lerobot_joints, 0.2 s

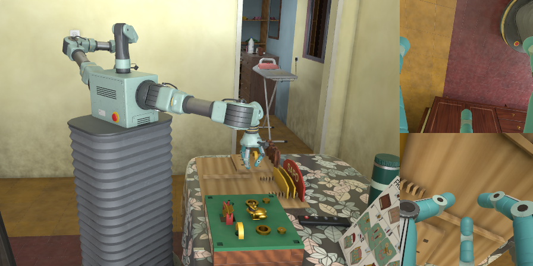R joints 69 88 -82 118 -126 94 46, 340 -470 128, 2 -1 -100, -73 68 -2, 33, tips 0 -25 146, 21 13 146, -21 13 146. L joints -5 115 6 103 -97 102 -107, 361 502 338, 0 0 -100, 0 -100 0, 142, tips 0 82 147, 71 -41 147, -71 -41 147. Torso joints 367. Base. Camera -886 -1298 737, 70 65 -30, 68 -73 1
{"right_j1.pos": 69.2, "right_j2.pos": 87.5, "right_j3.pos": -81.6, "right_j4.pos": 117.8, "right_j5.pos": -126.4, "right_j6.pos": 94.5, "right_j7.pos": 45.6, "right_grip.pos": 23, "right_thumb_x.pos": 0.0, "right_thumb_y.pos": -25.1, "right_thumb_z.pos": 146.3, "right_index_x.pos": 20.9, "right_index_y.pos": 12.7, "right_index_z.pos": 146.0, "right_middle_x.pos": -20.8, "right_middle_y.pos": 12.7, "right_middle_z.pos": 146.2, "left_j1.pos": -4.5, "left_j2.pos": 115.3, "left_j3.pos": 5.7, "left_j4.pos": 103.3, "left_j5.pos": -97.1, "left_j6.pos": 102.4, "left_j7.pos": -107.3, "left_grip.pos": 100, "left_thumb_x.pos": 0.0, "left_thumb_y.pos": 82.0, "left_thumb_z.pos": 146.6, "left_index_x.pos": 71.1, "left_index_y.pos": -41.0, "left_index_z.pos": 146.5, "left_middle_x.pos": -71.1, "left_middle_y.pos": -41.0, "left_middle_z.pos": 146.5, "t1.pos": 367.3, "forward.pos": 0.0, "left.pos": 0.0, "turn_left.pos": 0.0}

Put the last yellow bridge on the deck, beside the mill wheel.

{"right_j1.pos": 74.5, "right_j2.pos": 74.3, "right_j3.pos": -84.7, "right_j4.pos": 109.7, "right_j5.pos": -128.7, "right_j6.pos": 98.3, "right_j7.pos": 48.6, "right_grip.pos": 23, "right_thumb_x.pos": 0.0, "right_thumb_y.pos": -25.2, "right_thumb_z.pos": 146.3, "right_index_x.pos": 21.1, "right_index_y.pos": 12.8, "right_index_z.pos": 146.1, "right_middle_x.pos": -21.1, "right_middle_y.pos": 12.8, "right_middle_z.pos": 146.3, "left_j1.pos": -4.4, "left_j2.pos": 115.1, "left_j3.pos": 5.5, "left_j4.pos": 103.4, "left_j5.pos": -97.2, "left_j6.pos": 102.3, "left_j7.pos": -107.2, "left_grip.pos": 100, "left_thumb_x.pos": 0.0, "left_thumb_y.pos": 82.0, "left_thumb_z.pos": 146.6, "left_index_x.pos": 71.1, "left_index_y.pos": -41.0, "left_index_z.pos": 146.5, "left_middle_x.pos": -71.1, "left_middle_y.pos": -41.0, "left_middle_z.pos": 146.5, "t1.pos": 368.7, "forward.pos": 0.0, "left.pos": 0.0, "turn_left.pos": 0.0}
